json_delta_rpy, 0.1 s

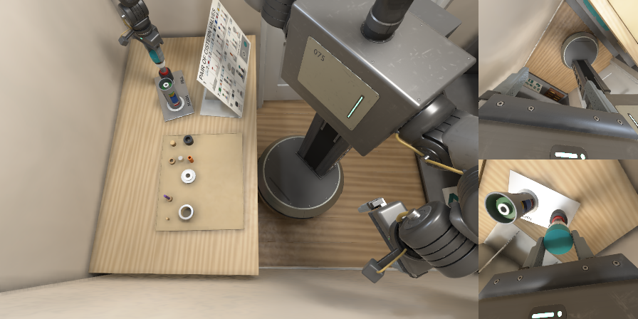R 366 -648 207, 0 0 -100, 27 -96 0, 51. L 304 317 471, -11 0 -99, -23 -97 3, 110. Base. Camera 530 178 1045, -17 -29 -94, -79 62 -5

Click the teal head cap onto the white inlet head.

{"right": {"position": {"x": 0.1, "y": 0.4, "z": -4.6}, "grip": 0.37}}
